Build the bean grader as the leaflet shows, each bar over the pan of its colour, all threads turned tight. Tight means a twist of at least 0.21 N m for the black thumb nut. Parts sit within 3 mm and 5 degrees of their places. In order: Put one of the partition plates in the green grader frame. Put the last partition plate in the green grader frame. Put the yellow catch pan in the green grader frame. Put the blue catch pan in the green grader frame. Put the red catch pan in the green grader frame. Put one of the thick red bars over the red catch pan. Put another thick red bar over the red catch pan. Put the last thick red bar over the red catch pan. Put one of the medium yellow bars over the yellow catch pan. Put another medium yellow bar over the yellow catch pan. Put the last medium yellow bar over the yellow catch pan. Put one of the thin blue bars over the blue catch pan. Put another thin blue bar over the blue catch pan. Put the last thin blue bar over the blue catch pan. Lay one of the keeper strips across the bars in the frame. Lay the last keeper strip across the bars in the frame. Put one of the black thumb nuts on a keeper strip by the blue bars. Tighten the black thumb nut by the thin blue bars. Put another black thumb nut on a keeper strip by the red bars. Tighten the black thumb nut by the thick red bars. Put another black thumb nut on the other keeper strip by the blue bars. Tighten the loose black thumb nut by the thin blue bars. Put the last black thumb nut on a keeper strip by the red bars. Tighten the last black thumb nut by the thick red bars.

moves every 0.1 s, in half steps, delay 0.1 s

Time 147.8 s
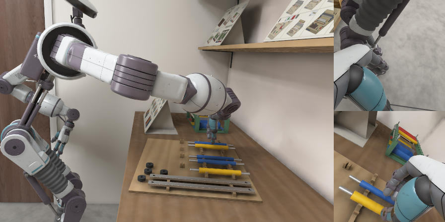C513 R555596529501599513505487599024t521536653i533581655m509580655e473520427 L317666638438578508462460583119t521514652i530370654m506370654e248563644

R500502500
R500520500
R500538502
R500544502
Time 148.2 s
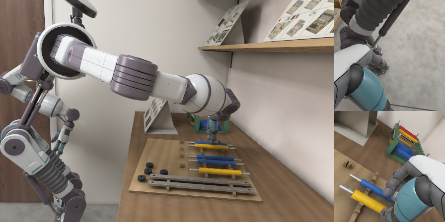C513 R554598529501599512505488599024t521536653i533581655m509580655e473520428 L317666638438578508462461583119t521514652i530370654m506370654e248563644

R502538500
R500522500
hold
hold
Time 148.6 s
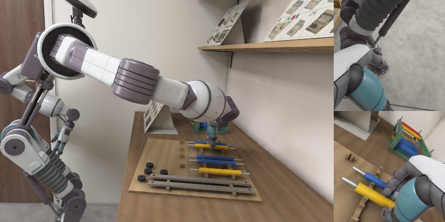C513 R555605529501599512505488599024t521536653i533581655m509580655e474523429 L317666638438578508462460583119t521514652i530370654m506370654e248563644

R500500498
Rt500502500i500498500m500497499
Rt500505500i500495500m500494499
hold
Rt500504500i500495500m500495500
